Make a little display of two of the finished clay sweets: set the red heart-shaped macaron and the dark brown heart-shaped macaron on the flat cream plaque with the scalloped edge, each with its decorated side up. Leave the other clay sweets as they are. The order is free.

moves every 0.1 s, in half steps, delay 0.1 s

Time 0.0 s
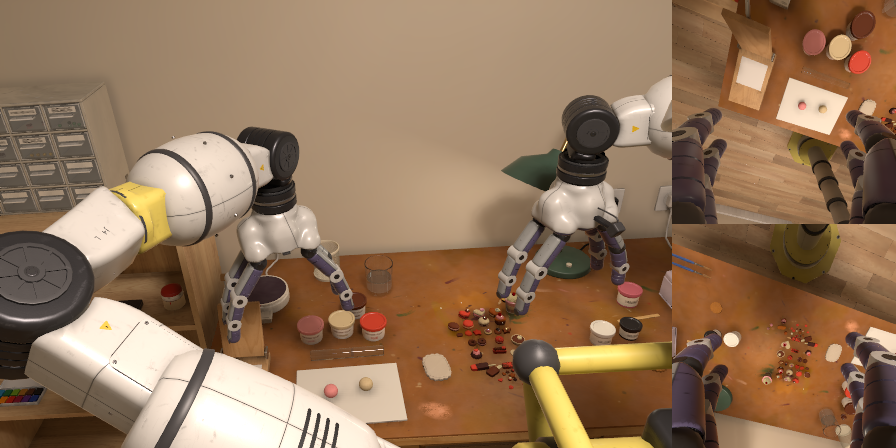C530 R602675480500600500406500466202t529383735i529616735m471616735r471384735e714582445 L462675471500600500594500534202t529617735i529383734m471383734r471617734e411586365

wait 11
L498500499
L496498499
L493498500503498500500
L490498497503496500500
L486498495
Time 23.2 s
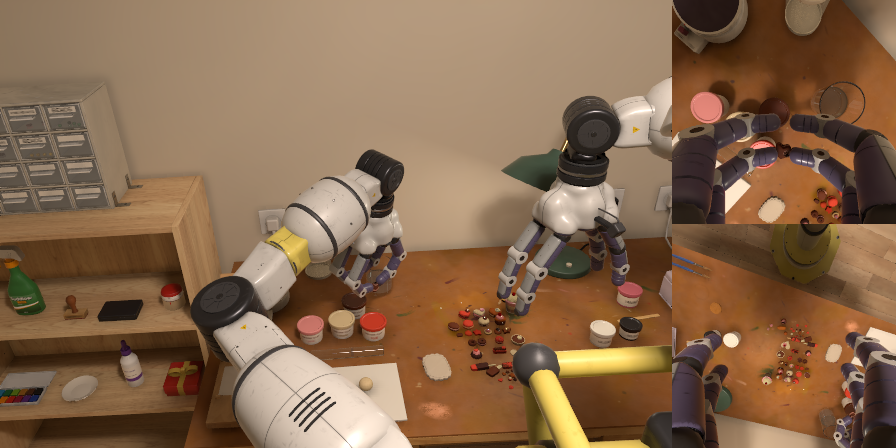C530 R602675480500600500406500466202t529383735i529616735m471616735r471384735e714583444 L507716541489598513576500565012t530520709i529482708m471478711r471522711e439661445

L557518425494522495500
L557518425494522495500
L557520425494522498500
L555522427494522498500
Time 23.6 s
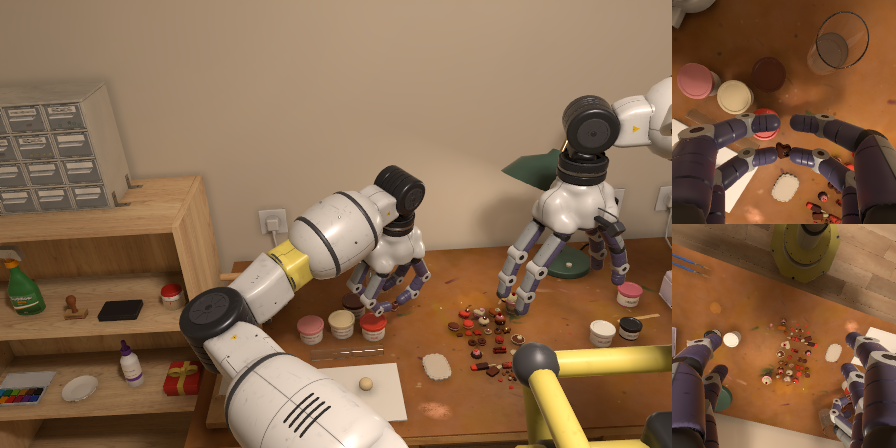C530 R602675480500600500406500466202t529383735i529616735m471616735r471384735e714583444 L519719525492599514586499551012t530520709i529482708m471478711r471522711e435664442

L557522425494520498500
L555520424494520498500
L557522425494518498500
L555524427496516499500
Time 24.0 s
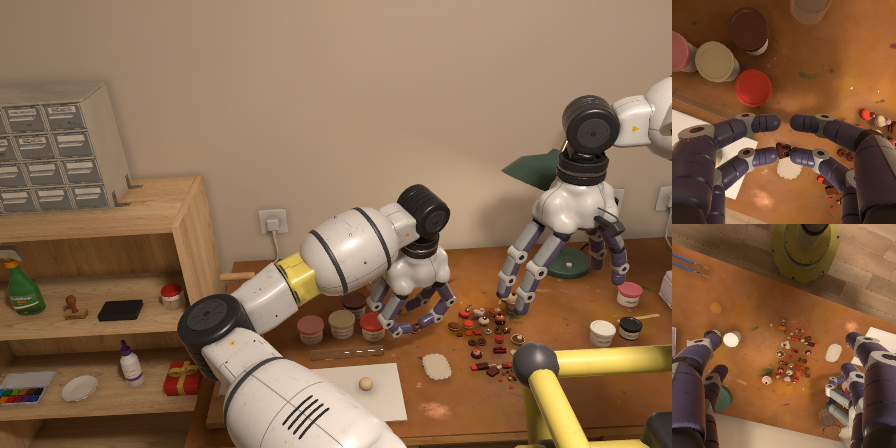C530 R602675480500600500406500466202t529383735i529616735m471616735r471384735e714583444 L531723508494599515593500538012t530520709i529482708m471478711r471522711e435667441

L551526429496516499500
L542532441496512499500
L533538457494510498500
L520538473
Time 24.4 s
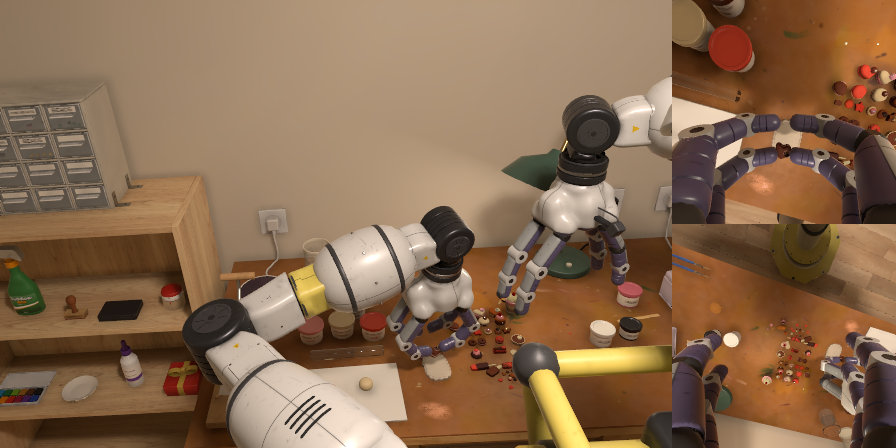C530 R602674480500600500406500466202t529383735i529616735m471616735r471384735e714583444 L540730496495599515596501529012t530520709i529482708m471478711r471522711e436670442

L510528487
L505516494
hold
hold
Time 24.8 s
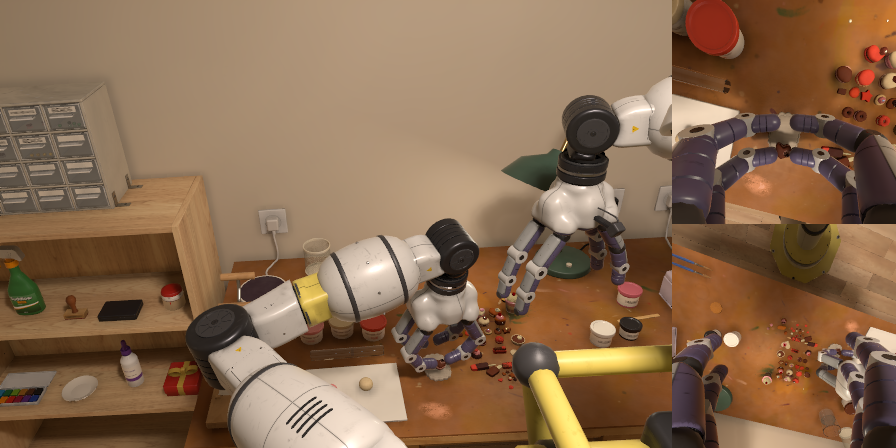C530 R602675480500600500406500466202t529383735i529616735m471616735r471384735e714583444 L541734494496599514596500528012t530520709i529482708m471478711r471522711e437673442

hold
L500506500
L499512502
L499516502
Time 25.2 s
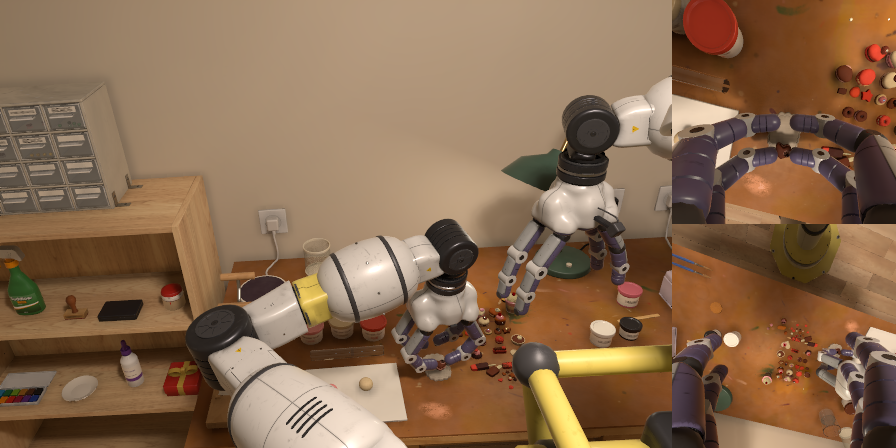C530 R602675480500600500406500466202t529383735i529616735m471616735r471384735e714583444 L541735494496599513596500528012t530520709i529482708m471478711r471522711e436673442

L500516500
L502512501501500498500
L502508501
L500504500
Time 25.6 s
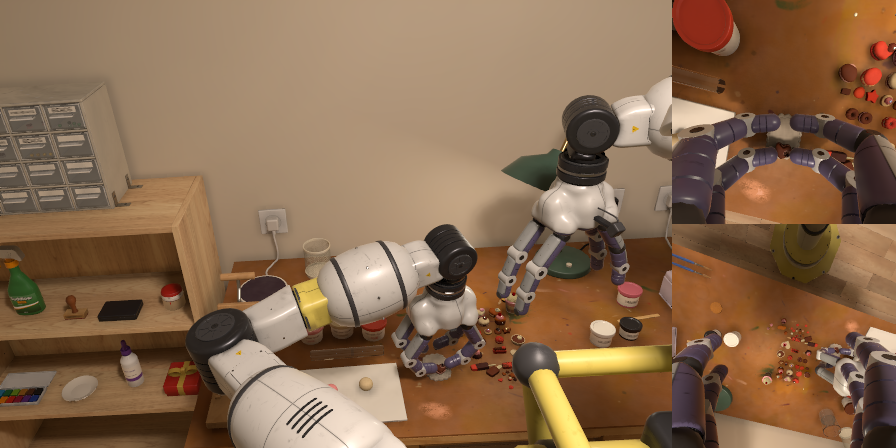C530 R602675480500600500406500466202t529383735i529616735m471616735r471384735e714583444 L542738494496599514596500528012t530520709i529482708m471478711r471522711e436675441

hold
hold
Lr500495497
Lt500502501i500498501m500503498r500498498
Lt500505501i500494502m500498499r500502499
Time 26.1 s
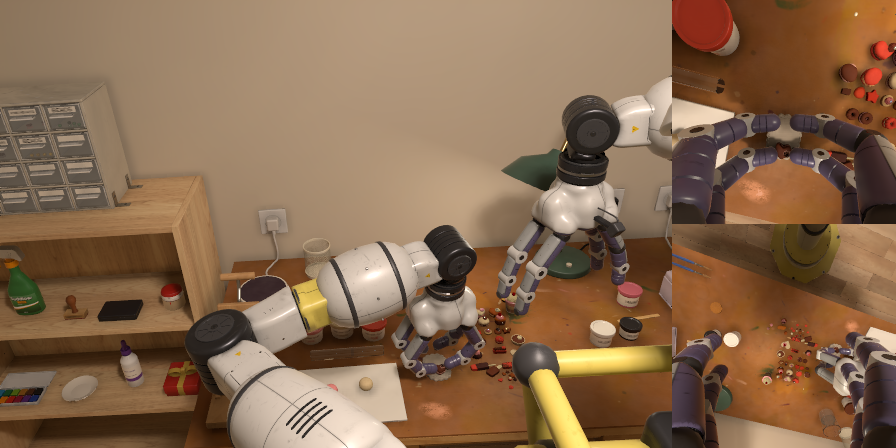C530 R602675480500600500406500466202t529383735i529616735m471616735r471384735e714583444 L542738494497599514596500528013t530520709i529482708m471478711r471522710e436675441

Lt500506501i500491502m500495499r500505500
Lt500505501m500495500r500505501
hold
hold
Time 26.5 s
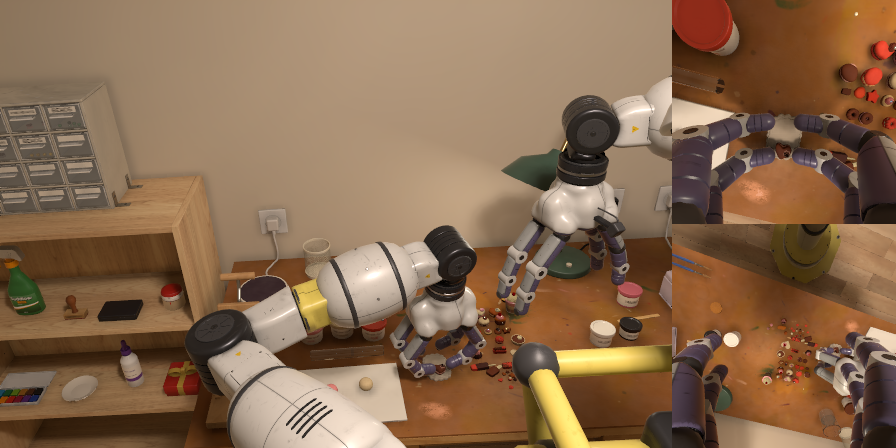C530 R602675480500600500406500466202t529383735i529616735m471616735r471384735e714583444 L542738494497599514596500528029t530527710i529473710m471473710r471527711e436675441

hold
L500498500
L500488500
L500474503
L504460508500504500500
L511456518498510499500
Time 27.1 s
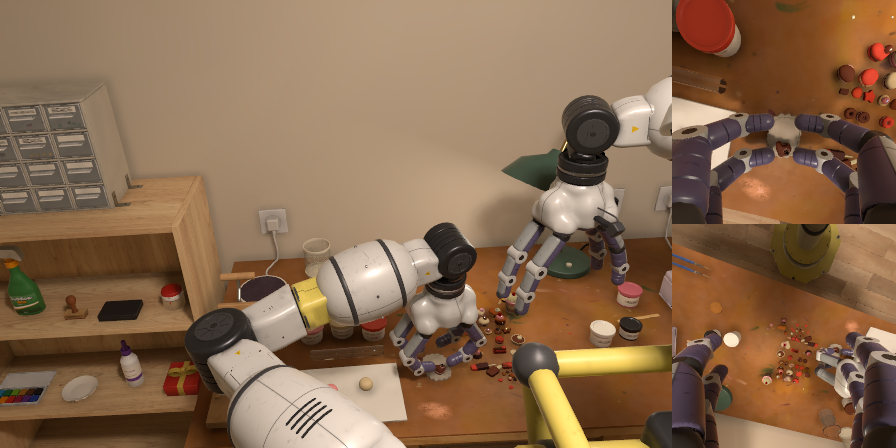C530 R602675480500600500406500466202t529383735i529616735m471616735r471384735e714583444 L542734494497599514596499528029t530527710i529473710m471473710r471527711e436673442

L522472537498520499500
L530490553500530497500
L532500554500532497500
L530500550501532496500
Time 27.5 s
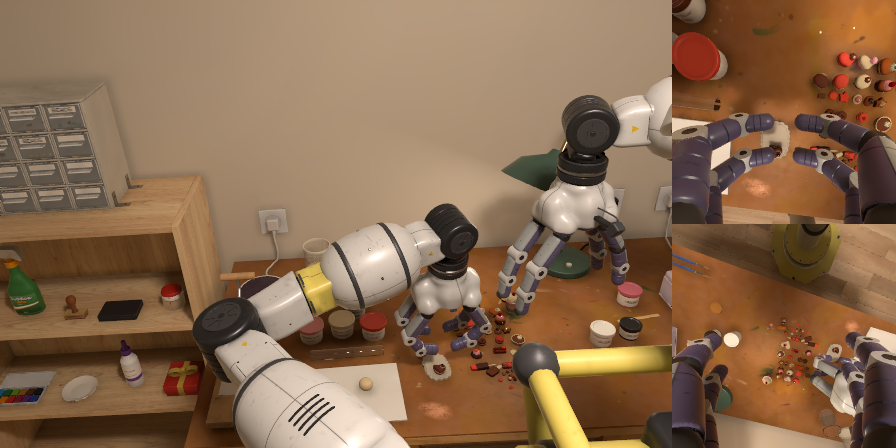C530 R602675480500600500406500466202t529383735i529616735m471616735r471384735e714583444 L547729503501599512599498510029t530527710i529473710m471473710r471527711e442671446

L529500547504534495500
L526500545506532495500
L526500542506532495500
L527500540506532495500
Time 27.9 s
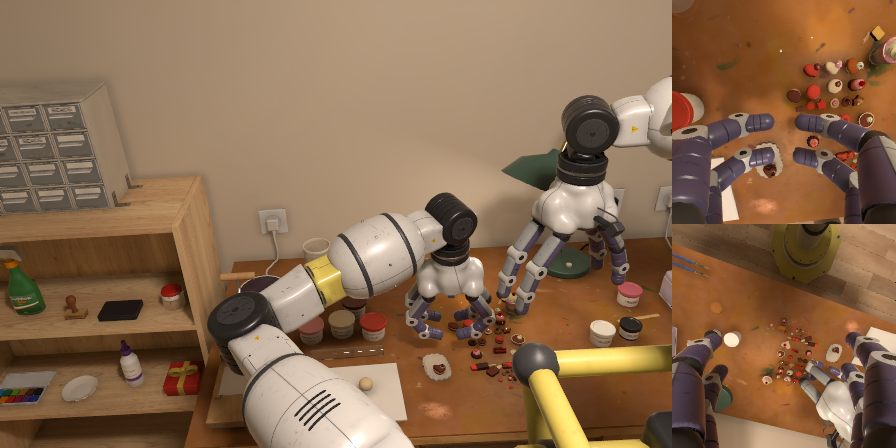C530 R602675480500600500406500466202t529383735i529616735m471616735r471384735e714583444 L554729513507599512599495485029t530527710i529473710m471473710r471527711e447671450

L527500540506532495500
L525500539506532495500
L527500538508532493500
L527500538508532493500
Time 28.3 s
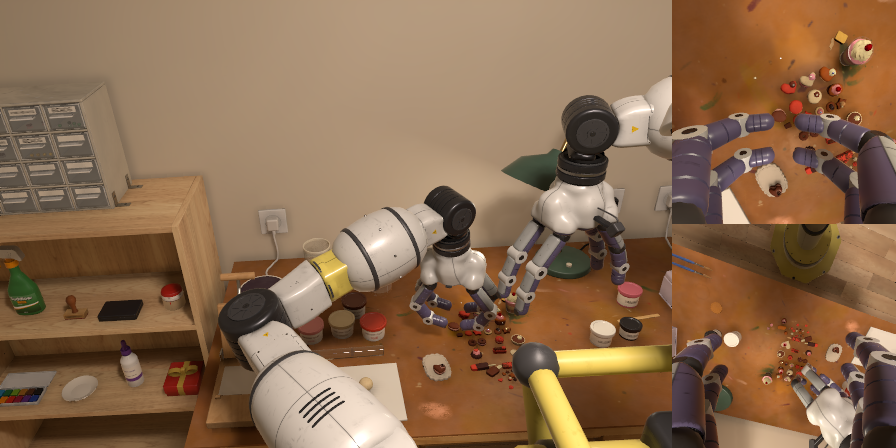C530 R602675480500600500406500466202t529383735i529616735m471616735r471384735e714583444 L560729521513599511591493460029t530527710i529473710m471473710r471527711e451672452

L525500539509532494500
L527500540509532494500
L527502543509530494500
L528502546509530494500
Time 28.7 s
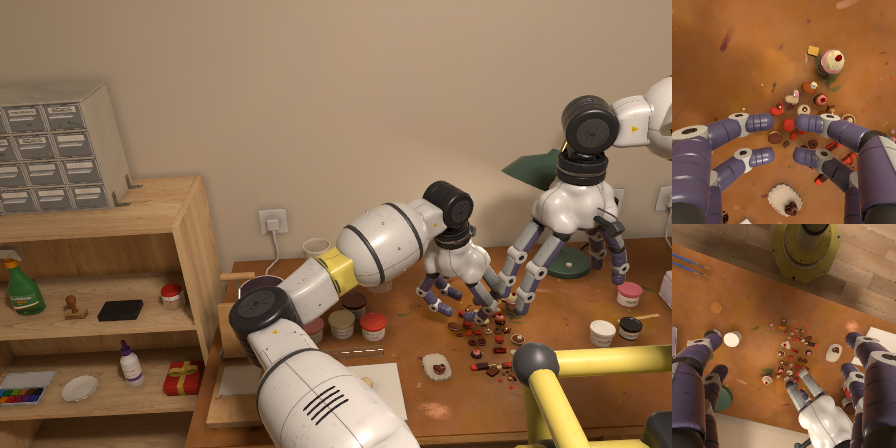C530 R602674480500600500406500466202t529383735i529616735m471616735r471384735e714583444 L566729530519597511578492438029t530527710i529473710m471473710r471527711e457672455

L529506544509528494500
L526508542510522497500
L519510532507514498500
L510512520
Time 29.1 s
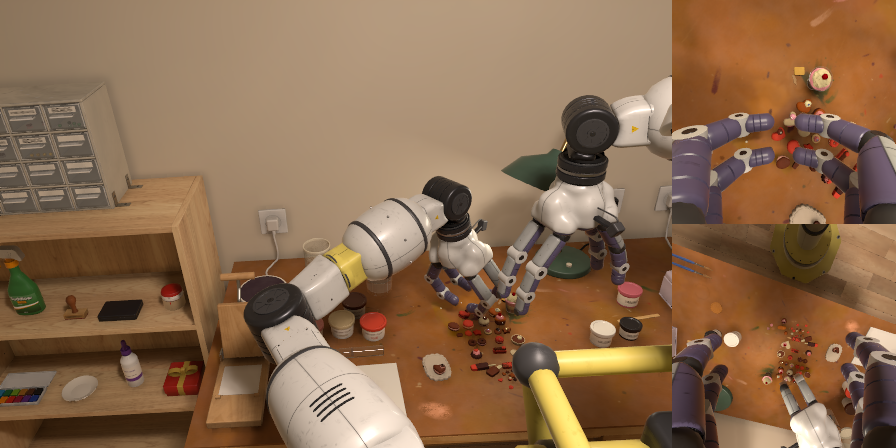C530 R602675480500600500406500466202t529383735i529616735m471616735r471384735e714583444 L573730539524596510563492423029t530527710i529473710m471473710r471527711e463673458

L504508511
L502504504
hold
L500502500503500500500
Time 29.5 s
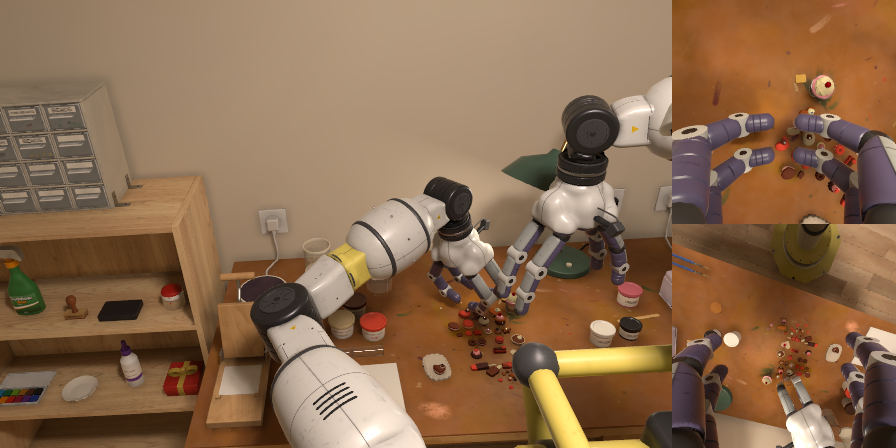C530 R602675480500600500406500466202t529383735i529616735m471616735r471384735e714583444 L573731541525596511563493423029t530527710i529473710m471473710r471527711e464674458

hold
hold
L498506499500498500500
L497512500500496500500
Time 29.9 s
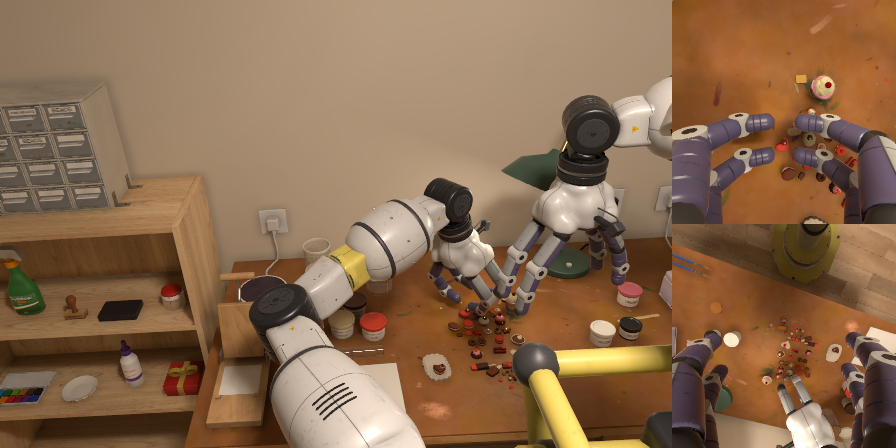C530 R602675480500600500406500466202t529383735i529616735m471616735r471384735e714583444 L574731542525596512563494422029t530527710i529473710m471473710r471527711e463674458

L499520502500494500500
L499522502500494500500
L500522500501496498500
L500520500
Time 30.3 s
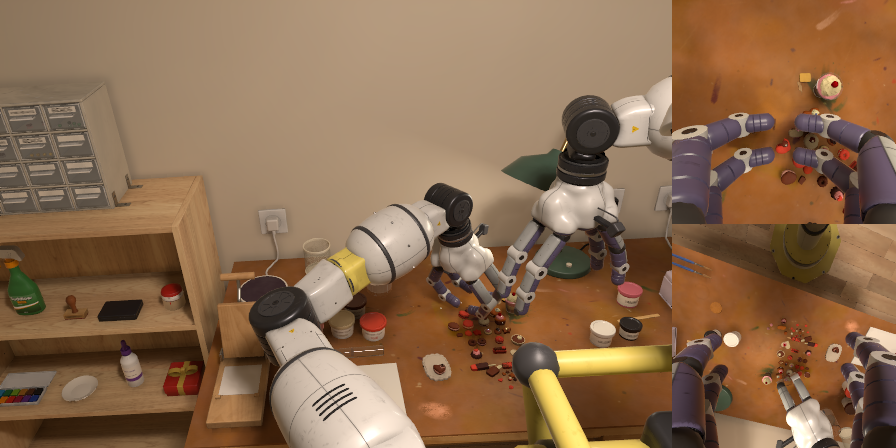C530 R602675480500600500406500466202t529383735i529616735m471616735r471384735e714583444 L573736542525596513566493425029t530527710i529473710m471473710r471527711e462677457

L500516500500498500500
L499510502
hold
L498502499
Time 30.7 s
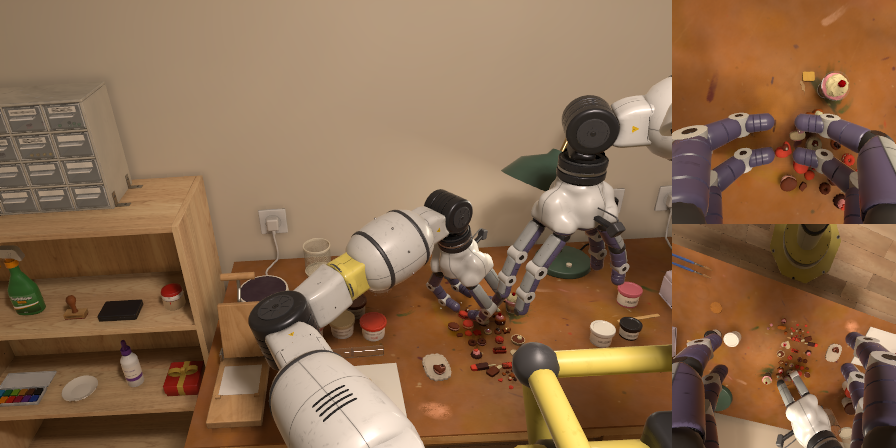C530 R602675480500600500406500466202t529383735i529616735m471616735r471384735e714583444 L573738542525596514567493426029t530527710i529473710m471473710r471527711e462678457

hold
hold
L502500501500504500500t500493500i500505500m500505500r500495500
L502502501500506500500
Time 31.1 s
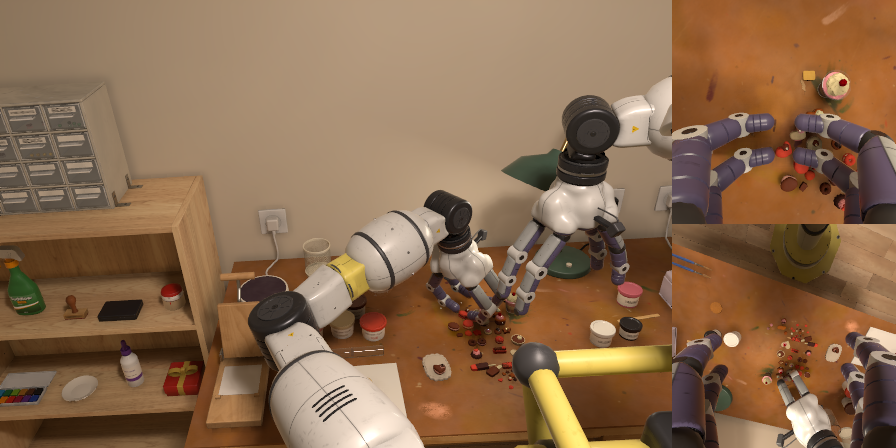C530 R602675480500600500406500466202t529383735i529616735m471616735r471384735e714583444 L573739542525596514567493426028t530527711i529473710m471473710r471527711e462678457

Li500505500m500505500r500495500
Lt500502500i500501500m500501500r500499500
Lt500501499i500502499m500502499r500497498
Lt500500498i500503498m500504497r500496497
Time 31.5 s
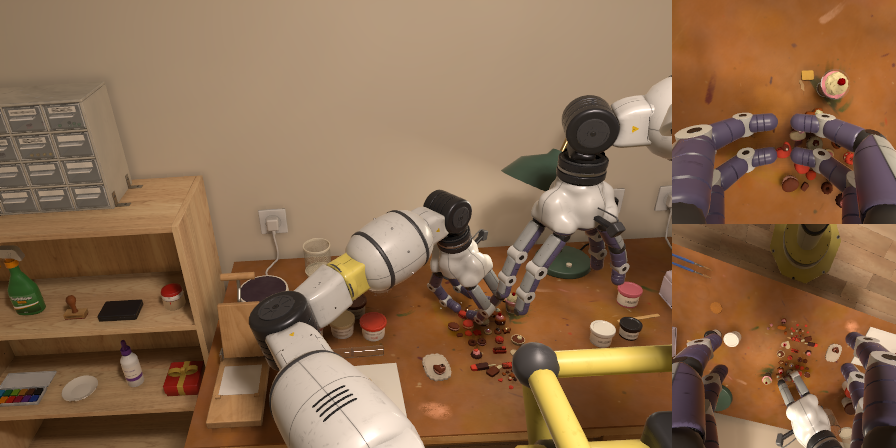C530 R602675480500600500406500466202t529383735i529616735m471616735r471384735e714583444 L573739542525596513565493424019t530522710i529478710m471477711r471523711e462678457

Lt500498499m500504498r500496498
Lt500498500i500503499m500505498r500495498
Lt500498500m500506498r500494498
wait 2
L500500500
L500496500
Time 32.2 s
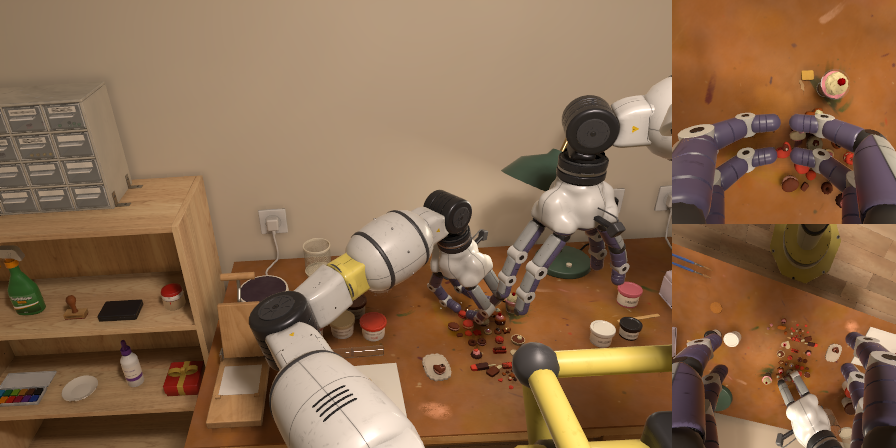C530 R602675480500600500406500466202t529383735i529616735m471616735r471384735e714583444 L573739542525596513565493424012t530519709i529482708m471477711r471522710e462678457

L500490500
L500482500
L500480500
L500486500
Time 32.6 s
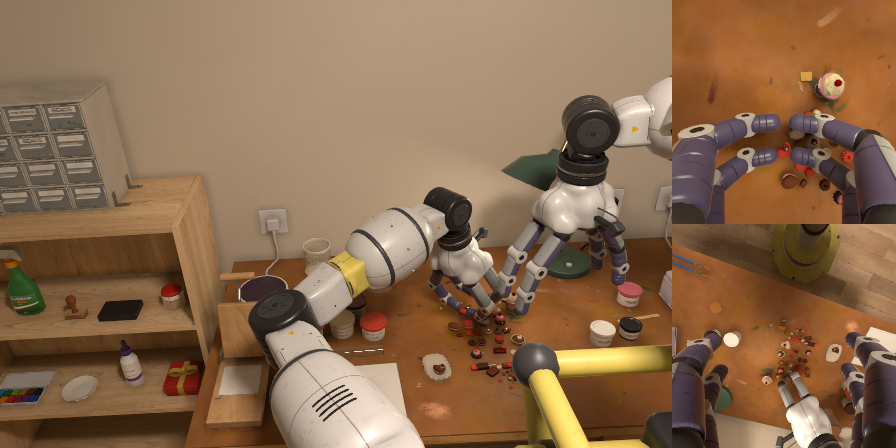C530 R602675480500600500406500466202t529383735i529616735m471616735r471384735e714583444 L573736542525596513565493424012t530519709i529482708m471477711r471522711e462676457

hold
hold
hold
L498488499
L495476494
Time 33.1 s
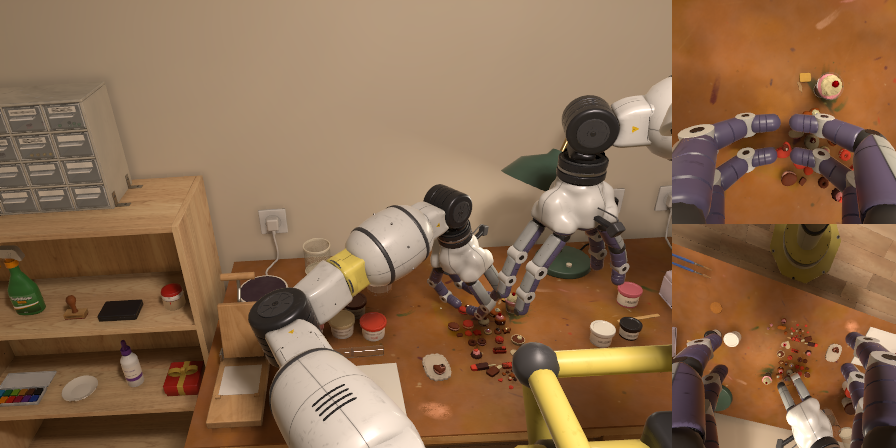C530 R602675480500600500406500466202t529383735i529616735m471616735r471384735e714583444 L573735542525596513565493424012t530519709i529482708m471477711r471522711e462676457

L484476475500494500500
L470486457500486500500
L456494439498478499500
L446500429497472500500
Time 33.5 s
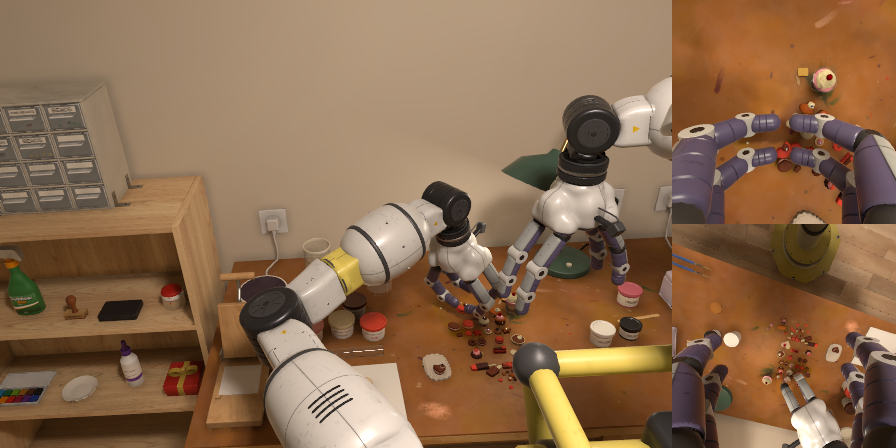C530 R602675480500600500406500466202t529383735i529616735m471616735r471384735e714583444 L568730535524596516570494429012t530519709i529482708m471477711r471522711e453675453

L442502424497470500500
L442502424496470499500
L442502421496470499500
L444504425494472501500
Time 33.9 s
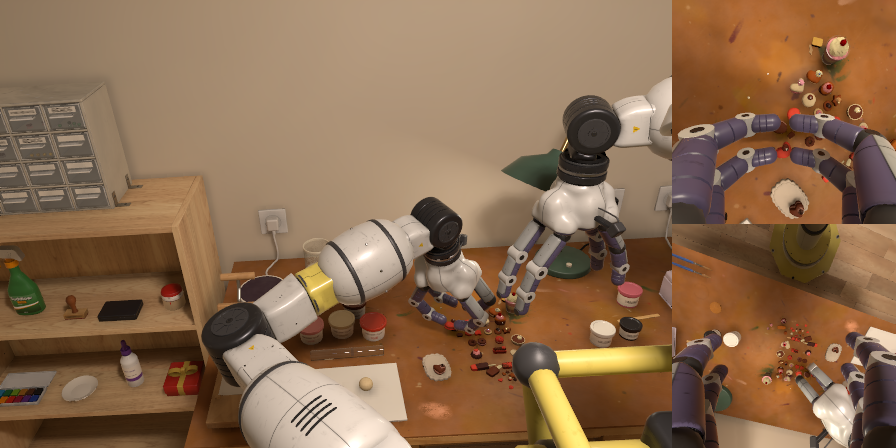C530 R602675480499600500406500466202t529383735i529616735m471616735r471384735e715583444 L556730519520595522585494448012t530519709i529482708m471477711r471522711e437676442

L449504431494476501500
L459506444494484501500
L473512462494492501500
L485514476494496501500
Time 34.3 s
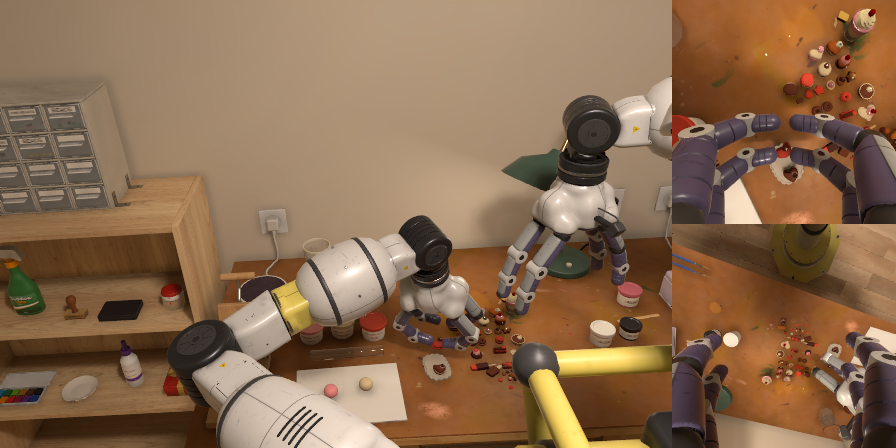C530 R602675480500600500406500466202t529383735i529616735m471616735r471384735e714583444 L546731505517595525593493463012t530519709i529482708m471477711r471522711e427676433

L493512490
hold
hold
hold
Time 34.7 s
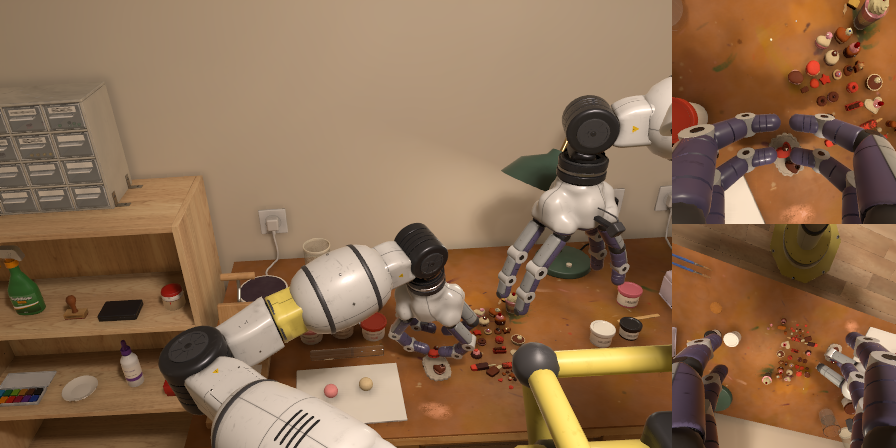C530 R602675480500600500406500466202t529383735i529616735m471616735r471384735e714583444 L544733503516596524593493464012t530519709i529482708m471477711r471522711e427677433

L500504500
L500510500
L500514500
L500516500
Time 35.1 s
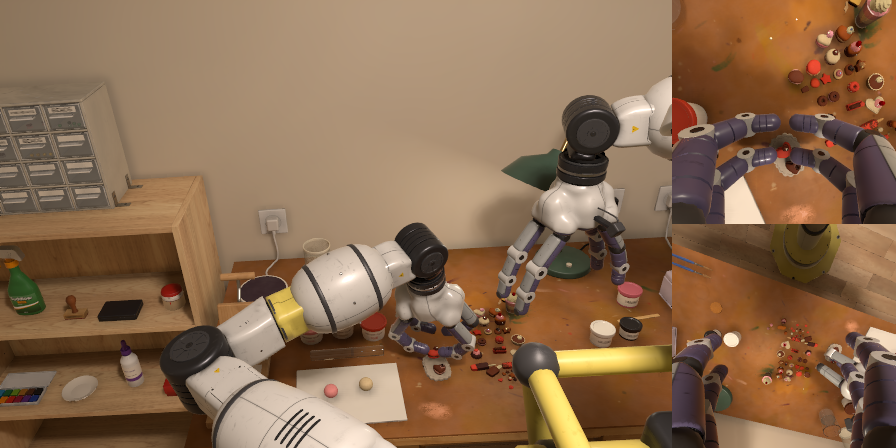C530 R602675480500600500406500466202t529383735i529616735m471616735r471384735e714583444 L544734503516596523593493464012t530519709i529482708m471477711r471522711e427677433

L500512500
L500508500
hold
L501502498499500502500
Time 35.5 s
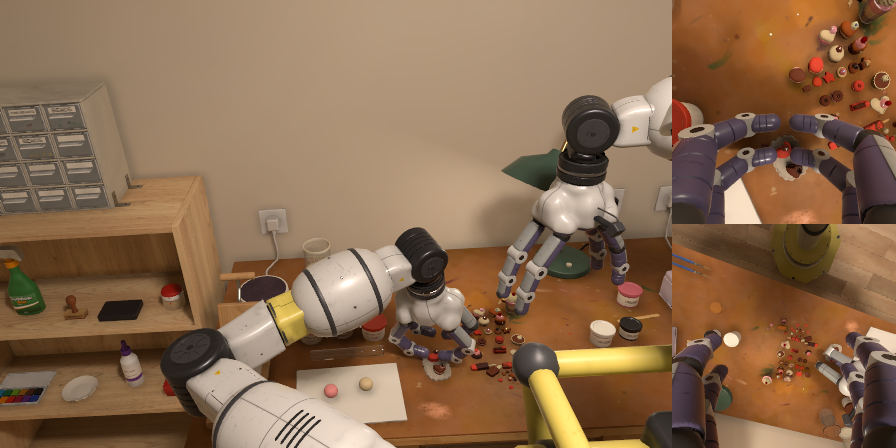C530 R602675480500600500406500466202t529383735i529616735m471616735r471384735e714583444 L544737504516596523593493464012t530519709i529482708m471477711r471522711e427678432

hold
hold
hold
Lt500501500i500499500m500504498r500496498
Lt500505501i500494501m500499499r500501499
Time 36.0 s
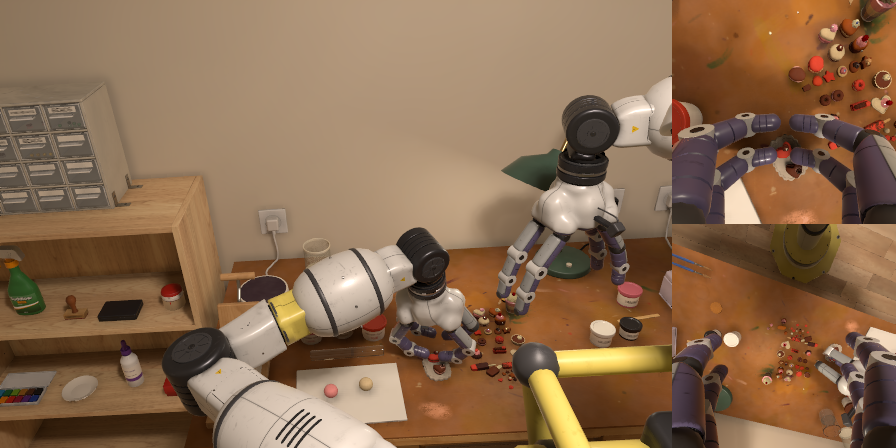C530 R602675480500600500406500466202t529383735i529616735m471616735r471384735e714583444 L544737503515596523593493464012t530519709i529482708m471477711r471522711e427678433

Lt500508502i500491502m500496500r500505500
Lt500507501i500492502m500495500r500506500
Li500495501
Lr500502500
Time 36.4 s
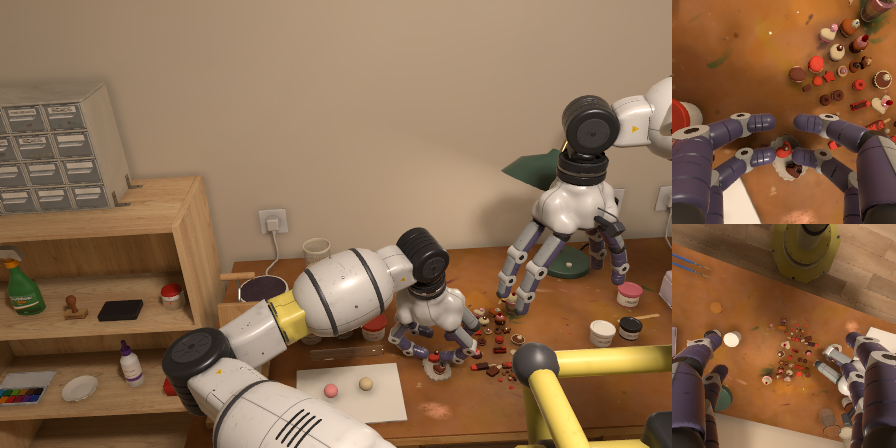C530 R602675480500600500406500466202t529383735i529616735m471616735r471384735e714583444 L544737503515596523593493464028t530527710i529474710m471473711r471527710e427678433

hold
L500498500
L500490500
L500476500e500484503
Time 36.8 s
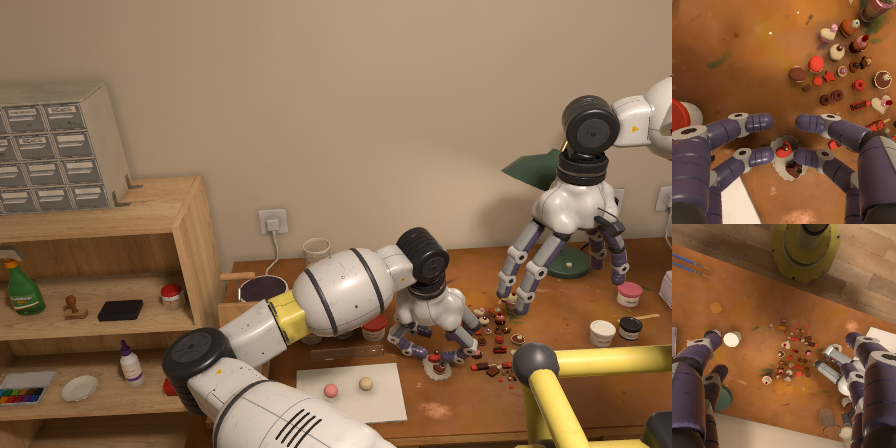C530 R602675480500600500406500466202t529383735i529616735m471616735r471384735e714583444 L544736503516596523593493464030t530528710i529472711m471472711r471528710e427678433

L498456499e499474504
L498438496e496468505
L498428483
L497418470
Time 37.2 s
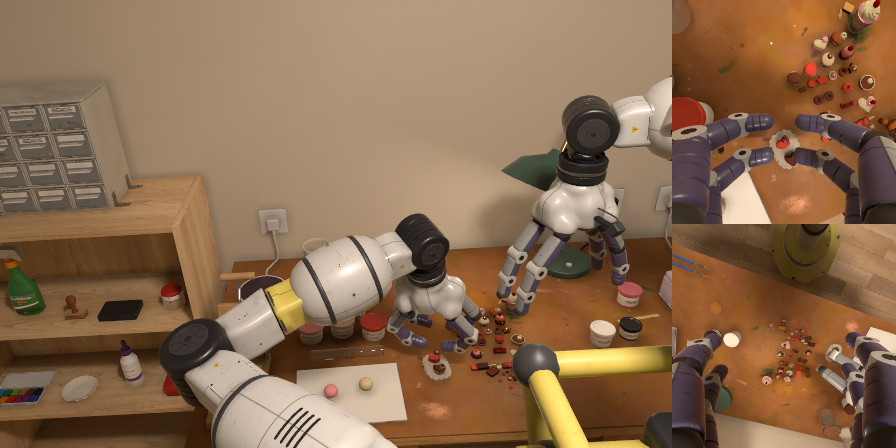C530 R602675480500600500406500466202t529383735i529616735m471616735r471384735e714583444 L544724502516596523593493464030t530528710i529472711m471472711r471528710e427672434

L493422452
L488434436
L487444430
L489450429
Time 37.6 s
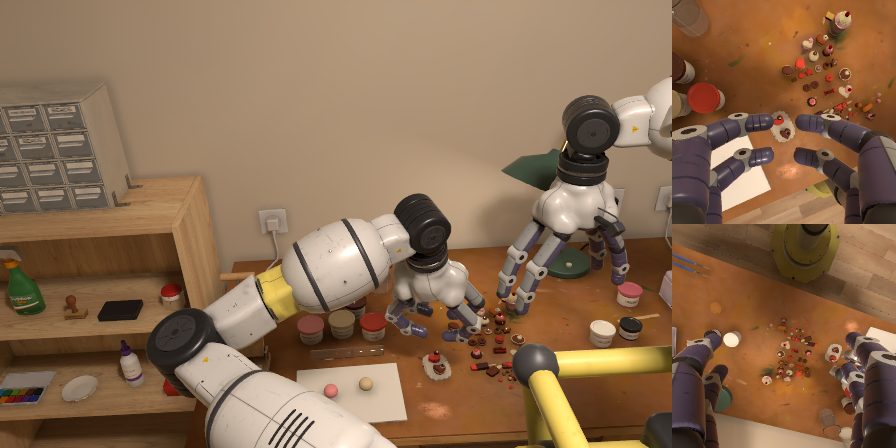C530 R602675480500600500406500466202t529383735i529616735m471616735r471384735e714583444 L541709489516596524593494464030t530528710i529472711m471472711r471528710e423665430

L490460440
L493474457
L496486475
hold
